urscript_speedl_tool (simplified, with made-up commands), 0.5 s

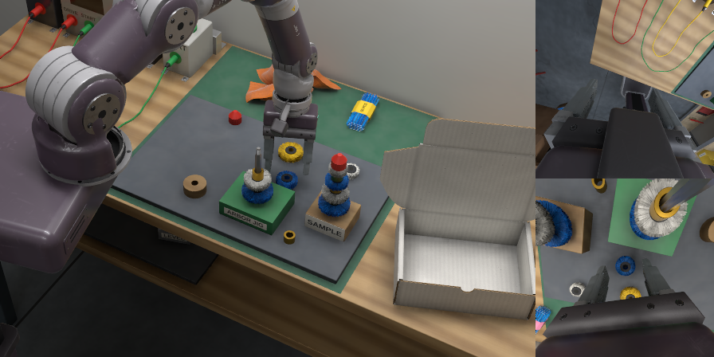R 66 1165 1189, -2 98 -17, -100 0 9, 60. L -537 912 1419, 0 100 0, 96 0 -29, 94. Base. Camera 1229, 2 71 70, 100 -3 0

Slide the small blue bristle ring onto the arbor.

right: speedl(in_tool([-0.010, -0.001, 0.064, 0.00, 0.00, 0.00]), a=5)
right: rq_move(103)
left: speedl(in_tool([0.000, 0.000, 0.000, 0.00, 0.00, 0.00]), a=5)
left: rq_move(0)
set_base([0.000, 0.000, 0.000])
